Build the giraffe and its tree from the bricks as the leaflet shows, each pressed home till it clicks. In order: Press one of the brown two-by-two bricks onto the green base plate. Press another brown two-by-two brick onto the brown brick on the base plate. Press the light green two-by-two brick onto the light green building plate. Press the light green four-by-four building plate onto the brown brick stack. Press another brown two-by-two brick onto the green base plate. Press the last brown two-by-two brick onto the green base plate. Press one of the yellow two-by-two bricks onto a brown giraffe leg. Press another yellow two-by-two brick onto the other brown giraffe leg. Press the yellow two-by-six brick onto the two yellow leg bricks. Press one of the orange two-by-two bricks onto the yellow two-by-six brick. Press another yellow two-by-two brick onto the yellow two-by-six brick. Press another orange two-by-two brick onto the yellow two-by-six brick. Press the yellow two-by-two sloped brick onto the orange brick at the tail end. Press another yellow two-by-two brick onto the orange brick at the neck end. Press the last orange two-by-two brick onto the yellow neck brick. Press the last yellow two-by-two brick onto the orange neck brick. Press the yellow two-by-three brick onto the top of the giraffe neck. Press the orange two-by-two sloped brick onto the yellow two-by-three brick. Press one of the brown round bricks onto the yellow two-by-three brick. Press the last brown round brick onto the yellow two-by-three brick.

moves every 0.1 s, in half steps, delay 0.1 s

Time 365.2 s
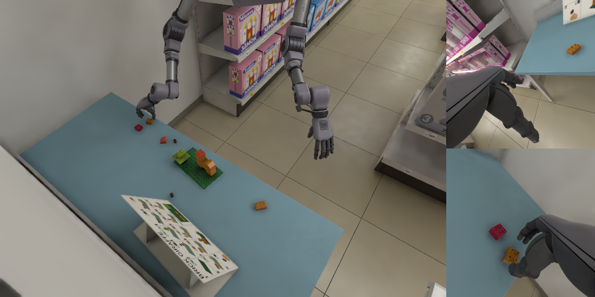C551 R389766519497600501403497525054t515512624i524581625m505581625r489540566l473537559e434681584 L592737440500600500486500599096t515512623i526395624m505394625r484394622l460398603e575682543

R502534500500494500500
R502534500
R502524500500500500500
hold
hold
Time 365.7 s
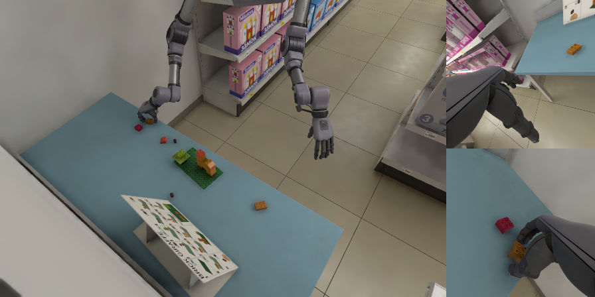C551 R389773519497600501402497521054t515512624i524581625m505581625r489540566l473537559e438684581 L592737440500600500486500599096t515512623i526395624m505394625r484394622l460398603e575682543

hold
Rt500502500i500498500m500498500
Rt500506500i500495500m500495500
Rt500509500i499492500m500492500
Rt500511500i499490500m500490500
Rt500511500i499489500m500489500
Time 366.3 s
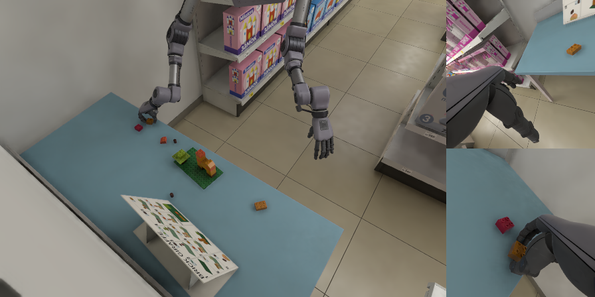C551 R389773519497600501402497521038t515521624i523573625m505573625r489540566l473537559e438684581 L592737440500600500486500599096t515512623i526395624m505394625r484394622l460398603e575682543

Rt500510500i499493500m500493500
Rt500499500i500495500m500495500
Rt501507498i500496499m500496498
Rt503524492i499488496m500489495r500501498l500500498
Rt505540483i499482493m500483492r500500497
Rt505542480i498480492m500481491l500500497
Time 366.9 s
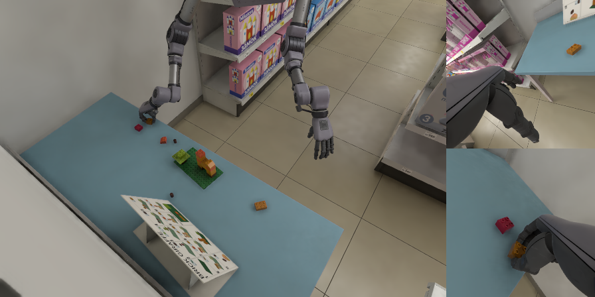C551 R389773519497600501402497521026t515525624i522567625m505567625r489540565l473537558e438684581 L592737440500600500486500599096t515512623i526395624m505394625r484394622l460398603e575682543

Rt505542480i498478492m500480491r500500497
Rt506541481r500500497l500500498
Rl500500498
Rt506537484i498480493m500481492r500500497l500500498
R500496500t505533487i499482495m500484494l500500498
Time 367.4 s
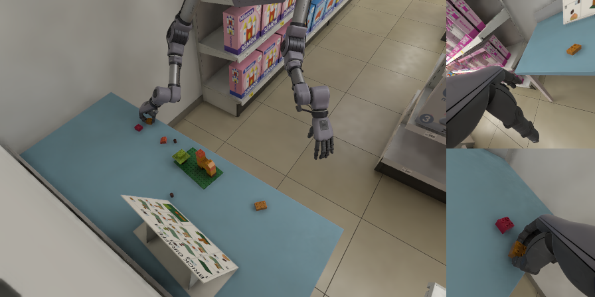C551 R389773519497600501402497521025t514527624i522567625m505567625r489540560l473537555e438684581 L592737440500600500486500599096t515512623i526395624m505394625r484394622l460398603e575682543

R498480500t505531488i499484495r500501497l500501498
R498464500t504530489m500485494l500501498
R498452500t504528490i499485495m500486494r500501498l500501498
R500456500t504526491i499486496m500487495r500501499
R500472500t503525492r500501499l500501499
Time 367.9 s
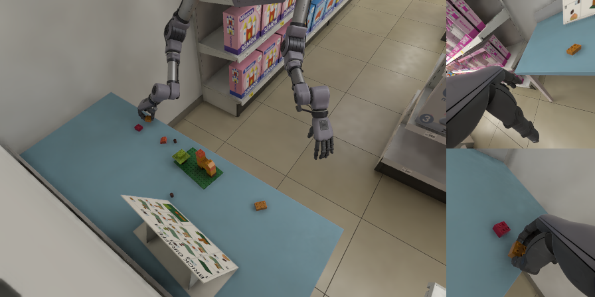C551 R389766519497600500402497521026t514526624i522567625m505567625r488541557l473539552e432679585 L592737440500600500486500599096t515512623i526395624m505394625r484394622l460398603e575682543

Rr500502499
R500498500t503526491l500501499
R500500500t503527491
Rt504529490i499485495m500486495 B501500501
Rt504530489i499484495l500501500 B509499507
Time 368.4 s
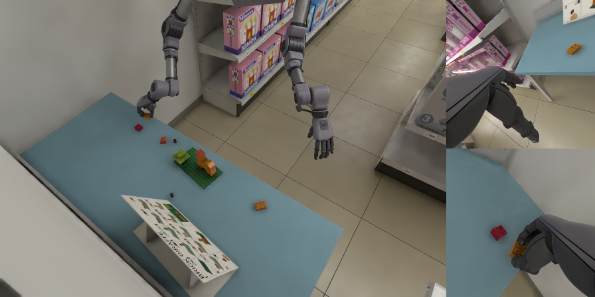C551 R389763519497600501402497521026t515526624i522567625m505567625r488543555l472540551e431678586 L592737440500600500486500599096t515512623i526395624m505394625r484394622l460398603e576682543

Rt504531489m500485494 B522497520
B538496534
B550495545
B558495552
Rt504529489m500486494 B561495555
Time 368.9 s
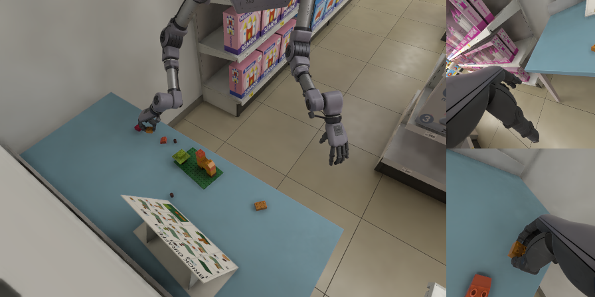C551 R400763483497600500400497509026t515526624i522567625m505567625r488543555l472541551e434679554 L611737429500600500474500597096t515512623i526395624m505394625r484394622l460398603e582682529

B559495553
B549496544
B537497534
B521498519
hold
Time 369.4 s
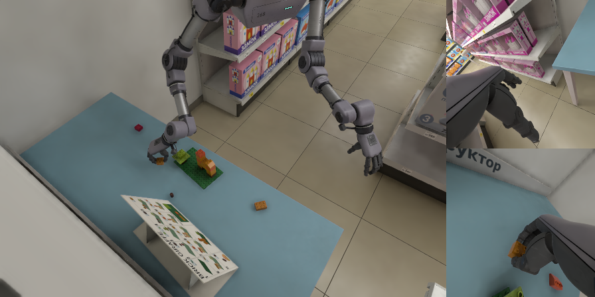C551 R419763441497600500400497495026t515526624i522567625m505567625r488543555l472541551e442679516 L635736418500600500460500592096t515512623i526395624m505394625r484394622l460398603e592682513

hold
hold
hold
hold
hold
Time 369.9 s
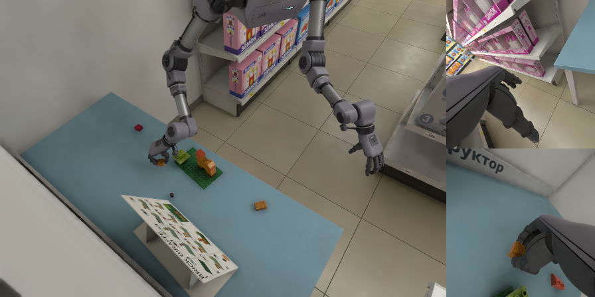C551 R419763442497600500400497495026t515526624i522567625m505567625r488543555l472541551e442679517 L635737418500600500460500592096t515512623i526395624m505394625r484394622l460398603e592682514

hold
R504486501500498500500
R512470500500494500500
R532458500500486500500
R552454501500478500500
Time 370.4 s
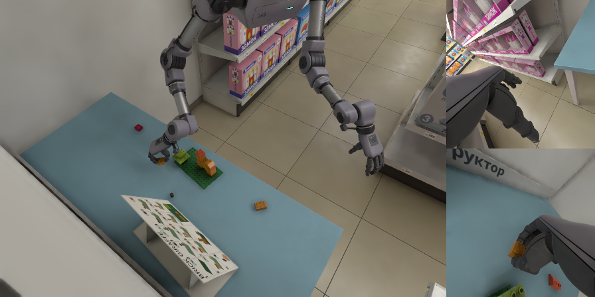C551 R421758442497600500401497490026t515526624i522567625m505567625r488543555l472541551e439676519 L635737418500600500460500592096t515512623i526395624m505394625r484394622l460398603e592682514

R579446501500468500500
R597442501500460498500
R607442501500456498500
R611440501500454498500
R609442501498454498500
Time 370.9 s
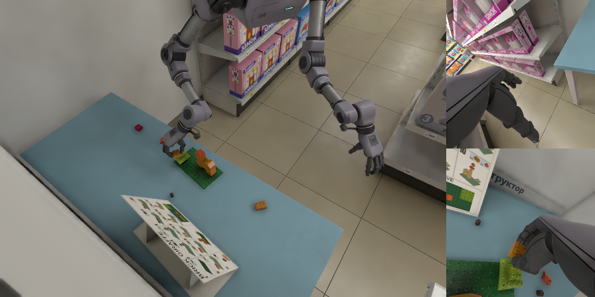C551 R446743442498600499410497457026t515526624i522567625m505567625r488543555l472541551e441677529 L635737418500600500460500592096t515512623i526395624m505394625r484394622l460398603e592682514

R601446502498456500500
R585456502500462500500
R571464500500470498500
R547486498500480498500
R531508498500488498500
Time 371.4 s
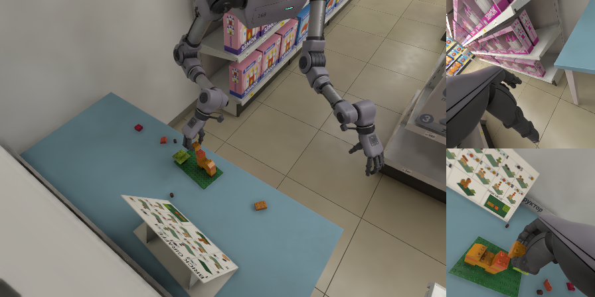C551 R466733442499600498426497433026t515526624i522567625m505567625r488543555l472541551e453683536 L635737418500600500460500592096t515512623i526395624m505394625r484394622l460398603e592682514

R514528500500494500500
R504536501
R500524502
R500510500
hold
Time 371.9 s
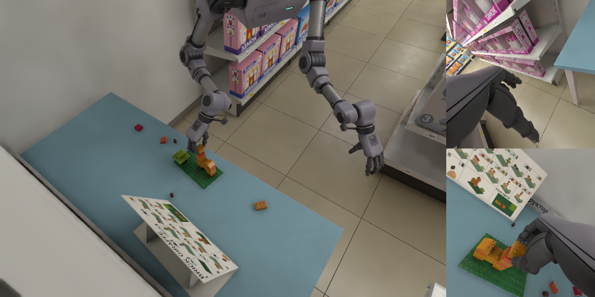C551 R467739442499600498428497431026t515526624i522567625m505567625r488543555l472541551e458685538 L635737418500600500460500592096t515512623i526395624m505394625r484394622l460398603e592682514

hold
R498506500t503529490
R498510500
hold
hold
hold
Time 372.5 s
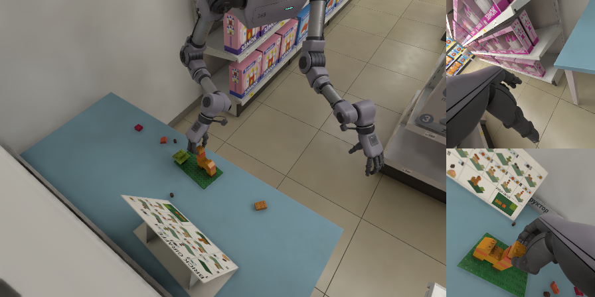C551 R467740442499600498428497431026t514526624i522567625m505567625r488543555l472541551e458685538 L635737418500600500460500592096t515512623i526395624m505394625r484394622l460398603e592682514

hold
Rt503528490i499485495m500487495
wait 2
R500504500
R498506500500498498500
R498508500
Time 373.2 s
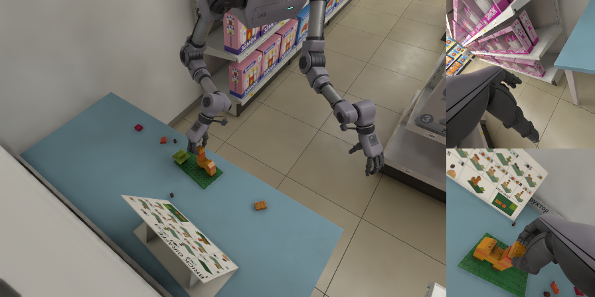C551 R467741442499600498428498431026t514526624i522566625m505567625r488543555l472541551e458685538 L635737418500600500460500592096t515512623i526395624m505394625r484394622l460398603e592682514

R498508502
R502508502
R502508502
R500508500
R500508502
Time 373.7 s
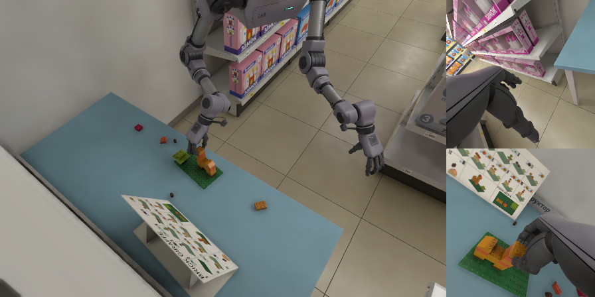C551 R467742442500600498429498430026t514526624i522566625m505567625r488543555l472541551e458685538 L635737418500600500460500592096t515512623i526395624m505394625r484394622l460398603e592682514

R500508502500500500500
Rt504530489
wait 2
R502512502
R502516502
R501518504500500500500
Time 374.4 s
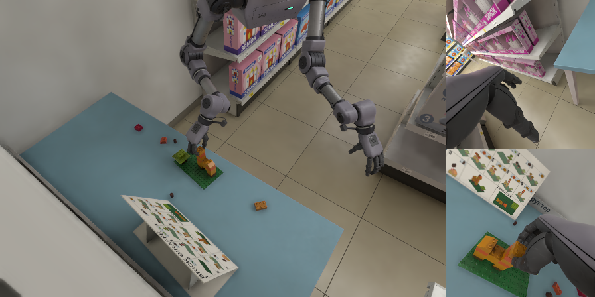C551 R467743442499600497429498430026t514526624i522566625m505567625r488543555l472541551e458685538 L635737418500600500460500592096t515512623i526395624m505394625r484394622l460398603e592682514

R501516504
R501518504t505531489i499484495m500486495
Rt504532488m500485494
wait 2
R500508502t502517496i499492498m500492498
R500500502t501500500i500499500m500500501
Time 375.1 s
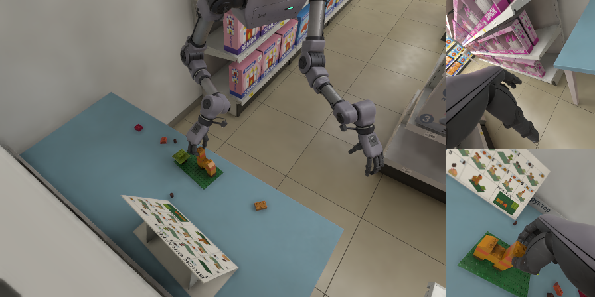C551 R467743442499600497429497430026t514526624i522566625m505566624r488543555l472541551e458685538 L635737418500600500460500592096t515512623i526395624m505394625r484394622l460398603e592682514

R500498500t500499500i500501500m500501500
hold
Rt500500499i500501499m500500499
R500498500i500501500m500501500
R500482500t500496500i500505500m500505500
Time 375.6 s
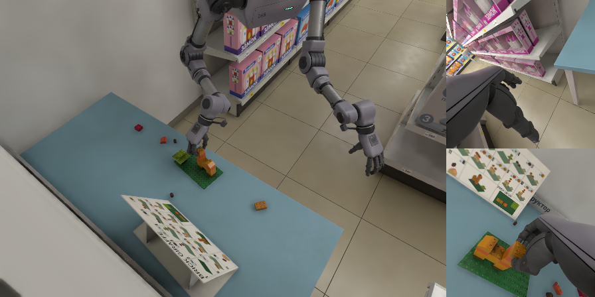C551 R467743442499600497429498430031t514523624i522569625m505569625r488543555l472541551e458685538 L635737418500600500460500592096t515512623i526395624m505394625r484394622l460398603e592682514

R502466498t500492500i501508500m500510500r500498504l500498504
R507462493500496500500t501490500i501511500m500511500r500499505l500499504
R516474486500492500500t501492500r500499505l500499504
R534496472500486500500r500499506l500499504
R552516459500478500500l500499504
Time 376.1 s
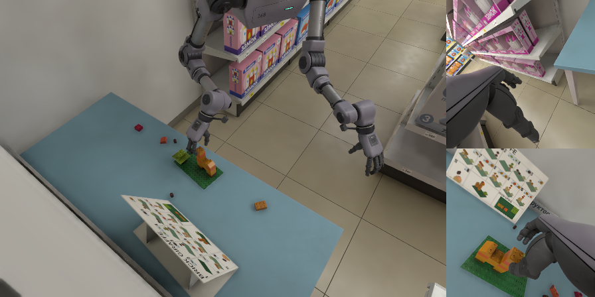C551 R470737439500600497432498426053t515513624i524580625m505580625r488542562l473539556e459686536 L635737418500600500460500592096t515512623i526395624m505394625r484394622l460398603e592682514

R573530443500470500500t500500501r500499504l500499504
R584536433500464502500r500499502l500499502
R593540424500458502500
R596540422500458500500
R596540422498458500500
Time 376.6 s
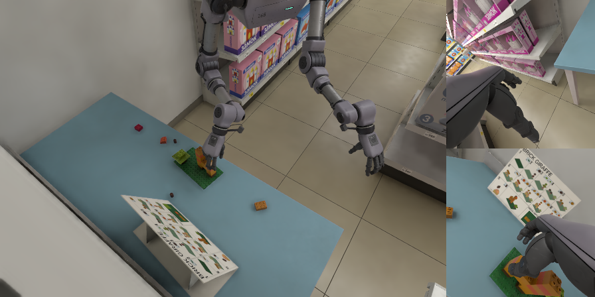C551 R492746422499600498459498409053t515513625i524580625m505581625r489540566l473537559e480694525 L635737418500600500460500592096t515512623i526395624m505394625r484394622l460398603e592682514

R595542424498458500500
R598542423500456500500
R596542422500458498500
R596540422500458498500
R593540424498458500500
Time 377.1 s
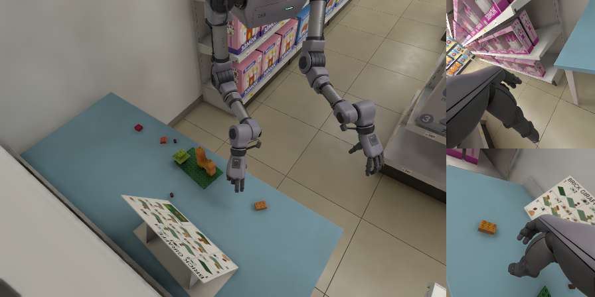C551 R516756403500600498495498400053t515513625i524580625m505581625r489540566l473537559e497695506 L635737418500600500460500592096t515512623i526395624m505394625r484394622l460398603e592682514

R587538429498462500500
R573534442500468500500
R552530459500476500500
R530524476500486498500
R512516489
